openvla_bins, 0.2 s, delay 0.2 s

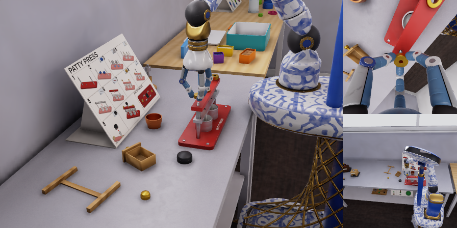R 83 -62 1229, 3 89 45, 94 13 -31, 23, tips 0 -18 147, 19 11 146, -17 10 147. Base. Camera 669, -3 -89 -45

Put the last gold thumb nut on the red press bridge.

128 131 130 128 128 128 15 128 128 128 127 127 127 128 128 128 128 128 128
